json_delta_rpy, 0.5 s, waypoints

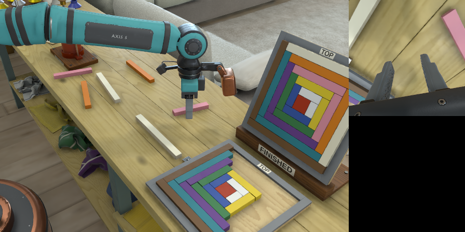R 787 -278 73, -4 -7 -100, 50 86 -8, 42. Base. Camera 329 -1047 719, 37 71 -60, 88 -47 -1

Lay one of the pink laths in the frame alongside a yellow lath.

{"arm": {"position": {"x": 52.7, "y": 77.5, "z": -24.3}, "rotation": {"roll": 3.8, "pitch": -2.0, "yaw": 20.1}}, "base": {"forward": -0.2, "left": 0.2, "turn_left": 0.0}}
